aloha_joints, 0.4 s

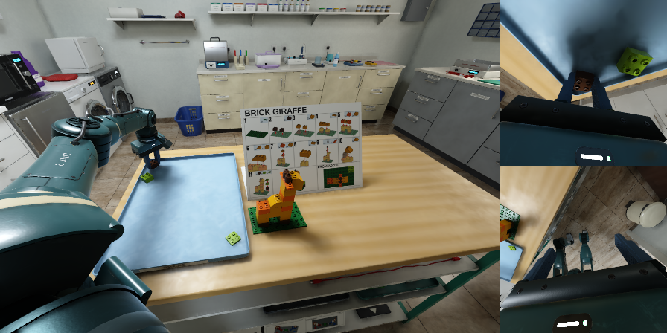R joints 124 45 -96 99 117 -104 56, 422 -201 315, 0 0 -100, 0 -100 0, 110. L joints 85 63 -110 30 99 -69 -122, 434 727 26, 0 22 -98, -100 1 0, 30. Torso joints 381. Base. Camera 103 47 484, 68 43 -59, 54 -84 0
[1.485, 1.102, -1.926, 0.525, 1.736, -1.204, -2.132, 0.28, 2.158, 0.777, -1.674, 1.727, 2.037, -1.809, 0.985, 1.00, 0.381, 0.000, 0.000, 0.000]

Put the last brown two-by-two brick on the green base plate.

[1.802, 1.255, -2.047, 0.948, 1.553, -1.375, -1.684, 0.00, 2.157, 0.776, -1.670, 1.724, 2.038, -1.812, 0.985, 1.00, 0.379, 0.000, 0.000, 0.000]
